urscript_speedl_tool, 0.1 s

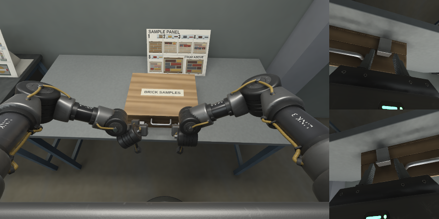R 90 698 393, 2 76 65, -100 0 3, 54. L -130 697 398, 2 75 66, -100 0 4, 52. Base. Head 0 54. Camera 782, 0 81 58, 100 0 0

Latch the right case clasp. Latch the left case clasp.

speedl(in_tool([0.017, -0.058, -0.139, -0.01, 0.37, -0.01]), a=5) # right
rq_move(86) # right
speedl(in_tool([0.023, 0.060, -0.138, 0.02, 0.23, -0.01]), a=5) # left
rq_move(86) # left
set_base([0.000, 0.000, 0.00])
set_head([0.00, 0.00])
